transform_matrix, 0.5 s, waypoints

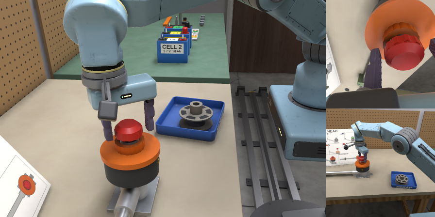R 542 484 149, 0 2 -100, -85 -53 -1, 62. Camera 382 917 426, 14 -87 -46, -99 -14 -3
matrix: 0.529 -0.849 -0.002 0.542 -0.849 -0.529 0.015 0.484 -0.014 -0.006 -1.000 0.149; gripper: 0.062

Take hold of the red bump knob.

matrix: 0.991 0.131 -0.001 0.514 0.131 -0.991 0.012 0.498 0.000 -0.012 -1.000 0.148
